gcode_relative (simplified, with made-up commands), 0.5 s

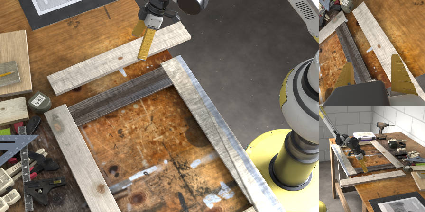R 702 26 98, 28 38 -88, 44 -87 -23, 111. Camera 297 1109 1639, 14 -49 -86, -96 -29 1

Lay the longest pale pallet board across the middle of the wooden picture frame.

G91 G1 X40.7 Y-14.4 Z-27.1 A-7.2 B-9.7 C15.0 S111.0
